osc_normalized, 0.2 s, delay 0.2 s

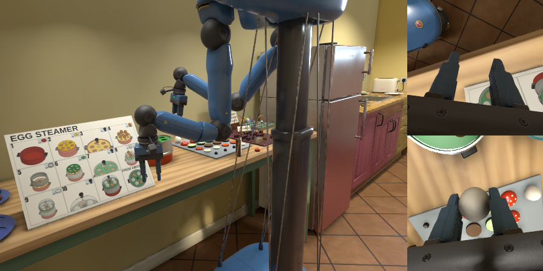R 462 160 209, 13 9 -99, 99 -8 12, 37. L 121 514 82, 0 1 -100, 50 86 1, 41. Base. Camera -658 902 446, 75 -61 -25, -64 -77 -5

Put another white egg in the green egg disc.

[0.019, 0.199, -0.032, -0.033, 0.038, -0.024, 0.29, 0.000, 0.000, 0.000, 0.000, 0.000, 0.000, 0.12, 0.000, 0.000, 0.000]
